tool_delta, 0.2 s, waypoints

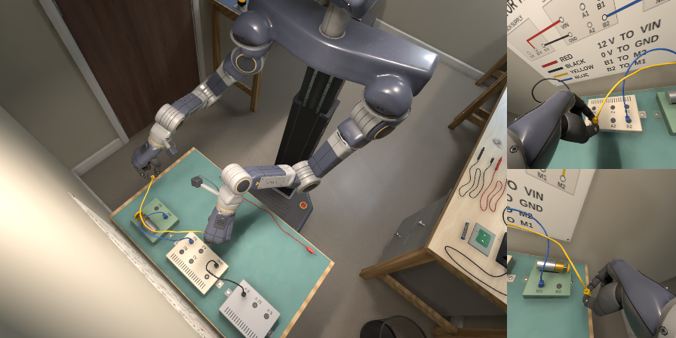R -287 850 439, 5 98 -17, -91 -2 -41, 2, tips 15 33 124, 16 55 126, 7 44 66, -10 42 58, -22 41 53. L -67 849 235, -17 98 4, 23 0 97, 0, tips 15 -38 125, 16 -60 126, 7 -44 66, -10 -42 58, -22 -41 53. Base. Camera 1819, 7 87 49, 100 -8 0

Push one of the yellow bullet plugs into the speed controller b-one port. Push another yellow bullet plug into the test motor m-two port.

R519517504501515492498t501510497i502489496m500501498r499501499l500501498 L531479506499516510501t502489496i502511496m500501498r500499499l500499498 B500500500
